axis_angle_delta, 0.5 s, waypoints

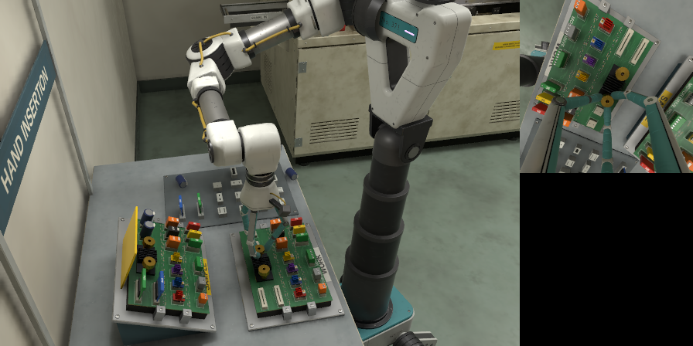R 414 49 65, 2 1 -100, 95 -31 2, 20, tips 0 -15 200, 17 7 201, -12 10 201. Base. Camera 758 748 892, -35 -71 -61, -89 45 -1

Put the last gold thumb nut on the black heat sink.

position: 0.0 -0.1 -0.1; rotation: 0.02 0.01 -1.00 71.5; gripper: 0.5; thumb: 0.0 0.4 -0.1; index: -0.9 -0.4 -0.2; middle: 0.1 -0.6 -0.2
base: 0.0 0.0 0.0
